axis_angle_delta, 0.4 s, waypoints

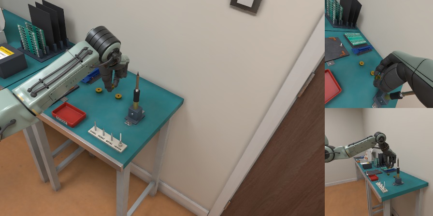R 619 -204 125, 0 1 -100, 100 9 0, 10, tips 19 41 148, 31 69 149, 8 71 150, -13 52 68. Camera -31 -483 702, 72 10 -69, 25 -96 13

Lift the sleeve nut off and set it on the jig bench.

position: 0.0 -0.1 -8.5; rotation: -0.08 -0.03 -1.00 7.6; gripper: 0.0; thumb: 0.1 1.0 -0.3; index: -0.1 -0.4 -0.1; middle: 0.0 -0.5 -0.2; ring: 0.0 0.0 0.0
